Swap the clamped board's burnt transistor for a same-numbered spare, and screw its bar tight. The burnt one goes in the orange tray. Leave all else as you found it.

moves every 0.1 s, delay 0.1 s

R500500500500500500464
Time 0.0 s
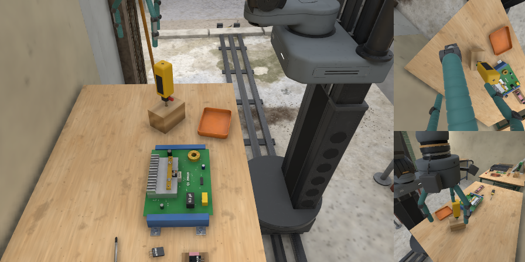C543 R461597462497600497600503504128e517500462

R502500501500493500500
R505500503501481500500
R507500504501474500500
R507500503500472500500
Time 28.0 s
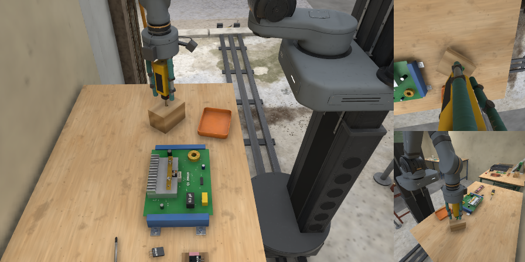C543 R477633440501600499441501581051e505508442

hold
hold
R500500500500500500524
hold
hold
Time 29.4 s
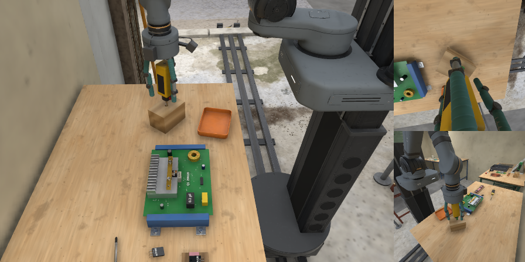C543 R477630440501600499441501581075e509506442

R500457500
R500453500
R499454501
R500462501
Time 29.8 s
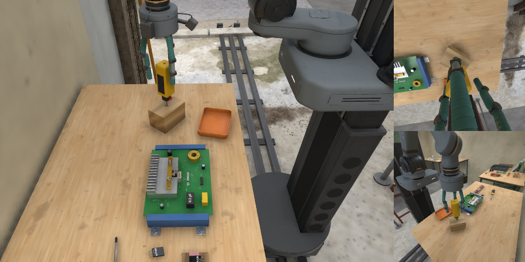C543 R477611440500600499441501581075e523498443

R500473500
R499486500500500499500
hold
hold
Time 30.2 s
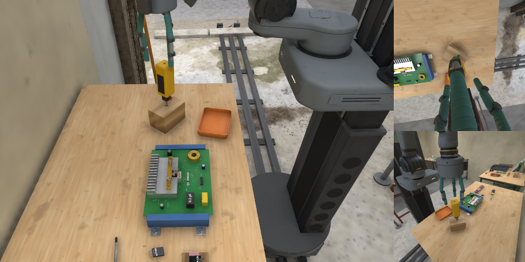C543 R477601440501600499441501581075e526497443

R500500500
R501498499500500500460
R500491498500500500460
R500485495500501500460
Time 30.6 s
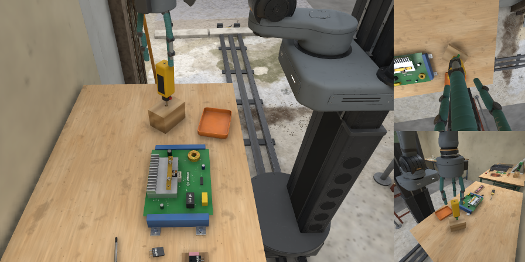C543 R477600440501600499441501581072e527497443

R501490487500501500463
R503500478500501500500
R503511468
R504518461500501500500
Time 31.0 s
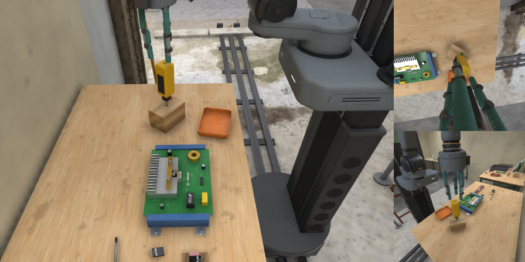C543 R477598433501600499442501582040e528496439

R504522457500502500500
R505523456
R505523455500501500500
R504523455500501501500
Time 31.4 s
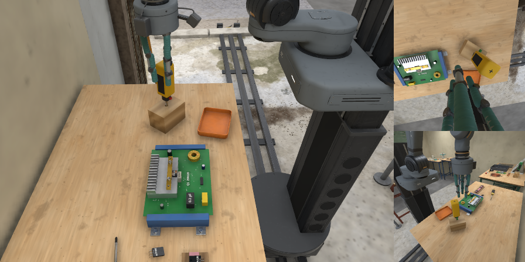C543 R479607414501600500444501583033e523499426

R505524455500502501500
R505523456
R505523456499501500500
R504523456499501500500
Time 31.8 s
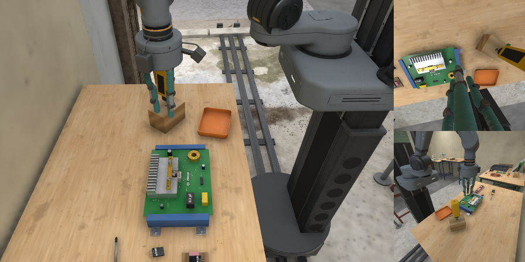C543 R482618394501600501446500584033e517503411

R504523455499502501500
R505523457
R504526466500501501500
R502530478
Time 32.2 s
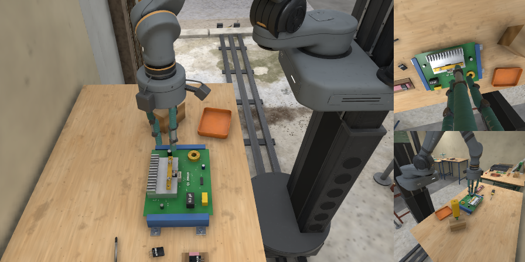C543 R484629375501600500448500585033e513511395

R500531490499501500500
R499529497
R499523501
R500516501
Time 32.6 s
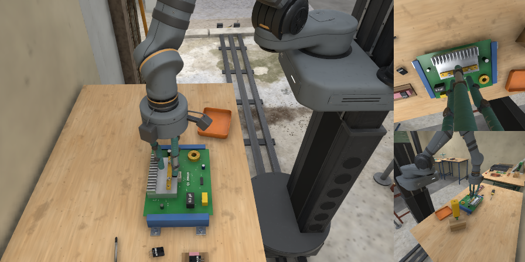C543 R484642370501600501449500586033e508519389

R500508500
hold
hold
R500500501
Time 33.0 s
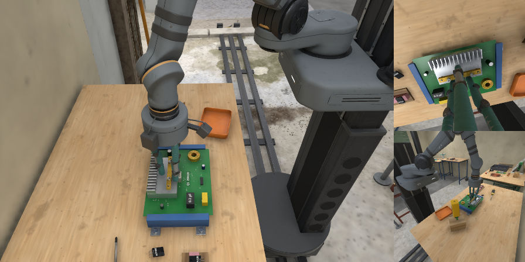C543 R484645370501600500449500586033e507520389

R500500501500500500467
hold
hold
hold
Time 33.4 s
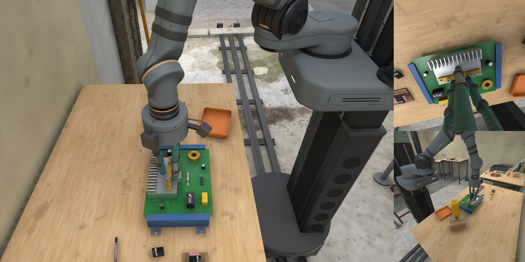C543 R484645371501600500449500586021e507520389

hold
hold
hold
R500498500
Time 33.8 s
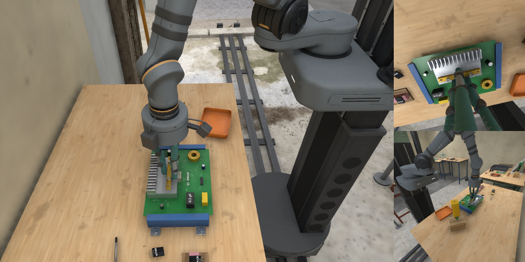C543 R484645371501600500449500586019e507520389

R500496500
R500495500
R500493500
R500487500
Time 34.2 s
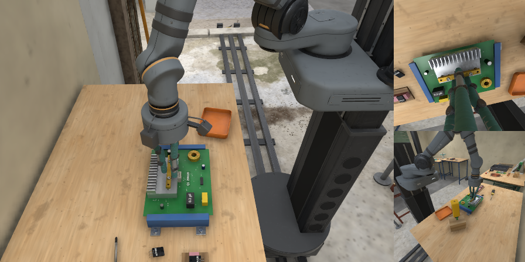C543 R484643371501600500449500586019e508519390

R499482500
R495483500
R489488500
R479497500
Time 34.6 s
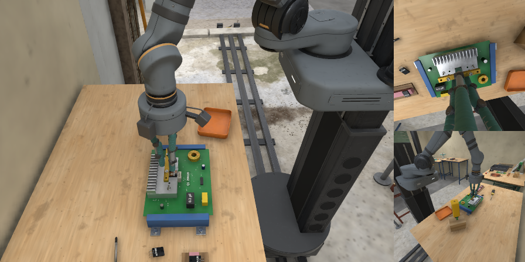C543 R482636371501600500449500586019e510515392

R469504500
R460508500
R455510500
R460514499
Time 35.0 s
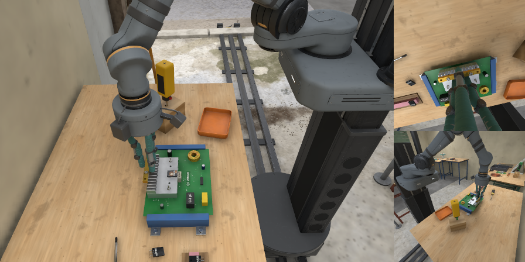C543 R465639371502600500449500586019e500524393

R470520499
R483528499
R493533499
R498529499
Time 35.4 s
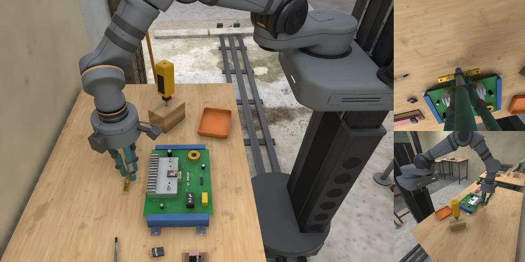C543 R457651370501600500449500586019e493537392

R500521499
R501516500
R501512500
R500506500
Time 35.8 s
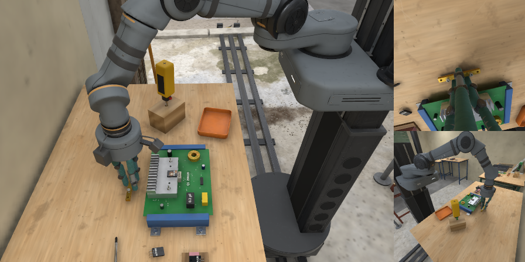C543 R457658370501600500449500586019e491542390

R500502500
hold
hold
R500500500500500500516
hold
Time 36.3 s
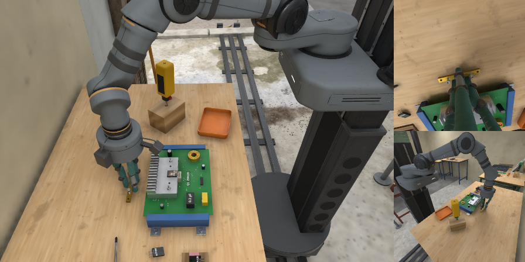C543 R457659370501600500449500586020e491542390

R500499500
hold
hold
hold
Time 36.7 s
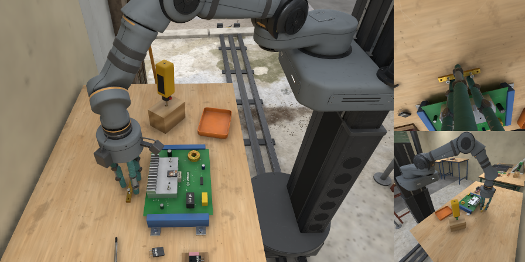C543 R457659370501600500449500586036e491542390

hold
R500499500
R500494500
R500486500
R501477500
R501468500
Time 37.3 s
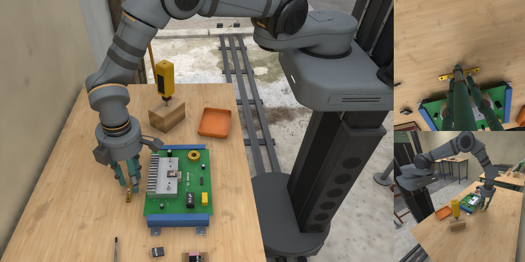C543 R457654370500600500449500586035e493537391

R507467500
R517474500
R529483500
R540488499
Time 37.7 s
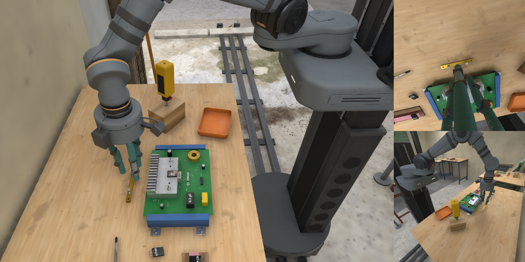C543 R462642370500600500449500586036e499526393

R543491500
R541492500
R533496500
R522503500
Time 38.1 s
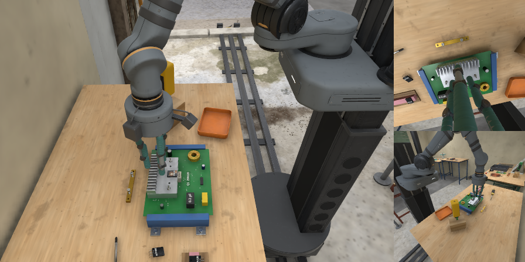C543 R480638370500600500449500586035e509516392

R512511500
R505518500
R501518500
R500514500
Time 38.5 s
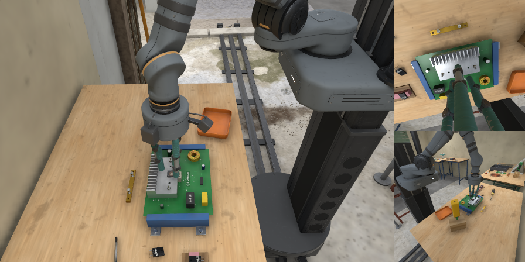C543 R485643371500600500449500586035e508519389

R499508500500500501500
hold
R500501500
hold
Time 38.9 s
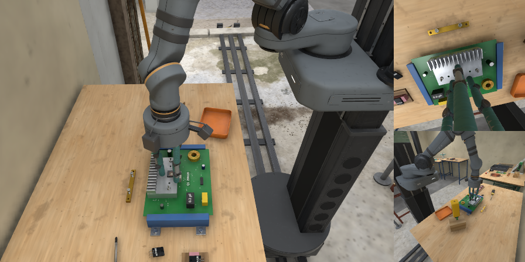C543 R484646370500600500449500586036e507521388

hold
R500500500500500500465
hold
hold
hold
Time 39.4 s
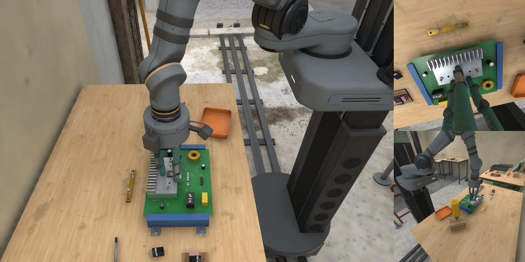C543 R484646370500600500449500586025e507521388

hold
hold
hold
hold
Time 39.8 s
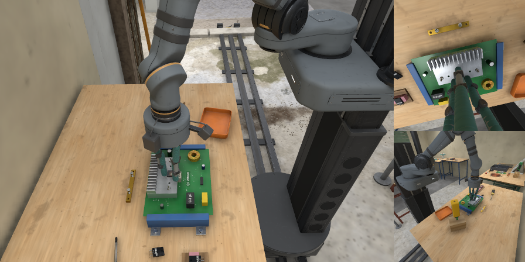C543 R484646370500600500449500586024e507521388

R500494500
R500483501
R502474505497499502500
R507474512491497506500
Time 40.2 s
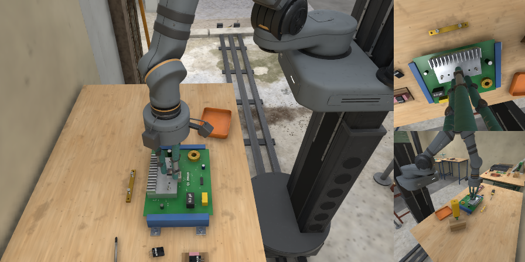C543 R485641371498600499449500586024e510516391

R511484520490496507500
R511492524494498505500
R511497524496499503500
R513498525497499503500
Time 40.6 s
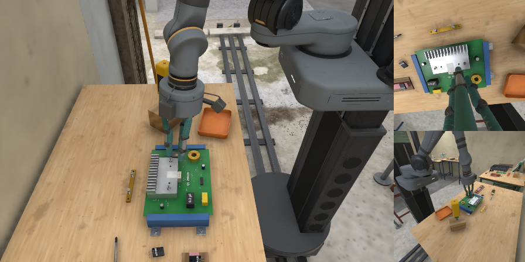C543 R489636380489599487445505583024e515509405

R516498530498500503500
R517500533498501503500
R519502535499501503500
R521503537500501503500
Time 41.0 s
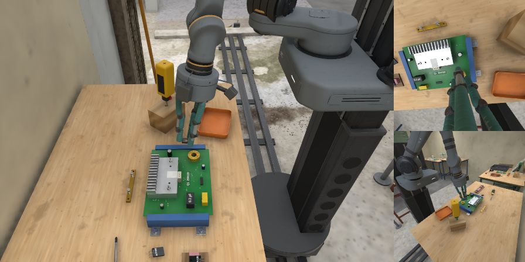C543 R496636395483597485446503584024e522508420

R521505538500501503500
R522507539501501503500
R521508539502502504500
R520510539503502504500
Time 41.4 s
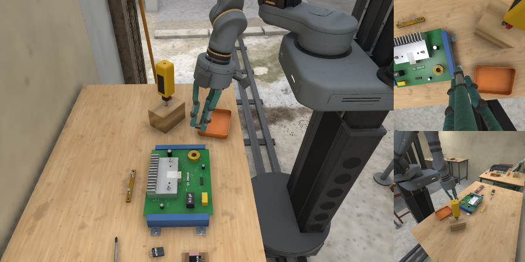C543 R506639412476596486447499585024e531510431

R520513539505502505500
R519516538506502506500e532518517
R516520534506503509500
R516523529504502511500
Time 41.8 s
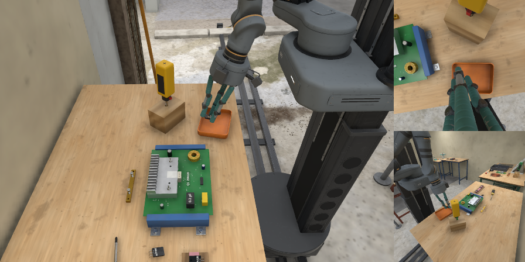C543 R513646429466594495451487586024e541518434

R509523517503501509500e511531489
R503520506502501505500
R501511502501500502500
R500503501
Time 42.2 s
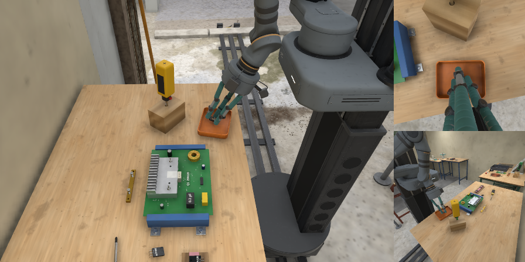C543 R516654433457590498454480586024e544529430

hold
hold
R500500500500500500512
hold
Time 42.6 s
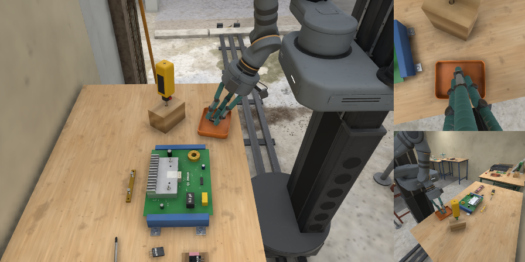C543 R516654433457590498453480586025e543529430

hold
hold
R500499500
hold
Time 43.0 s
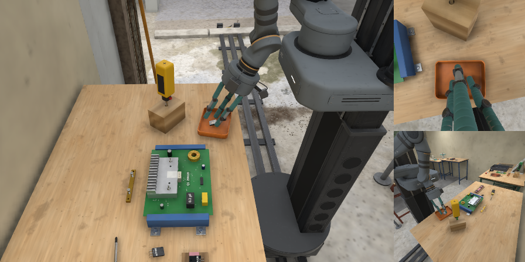C543 R516654433457590498453480586036e543529430

R500498500
R500491499500501500500
R500483499499503499500
R499483496494510496500
